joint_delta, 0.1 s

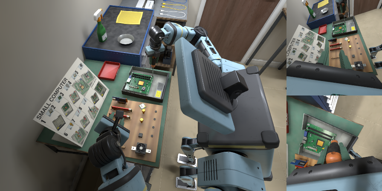R joints 132 70 -84 108 -82 105 97, 457 -394 166, 3 -1 -100, -85 -53 -2, 33. L joints -38 129 92 96 -44 61 -69, 528 134 326, 16 -80 -59, -87 17 -47, 35. Torso joints 381. Base. Camera 365 417 911, 11 -57 -81, -98 -20 0

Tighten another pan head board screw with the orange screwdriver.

R495502499503494493564467 L500501500498500500500500 B500500500
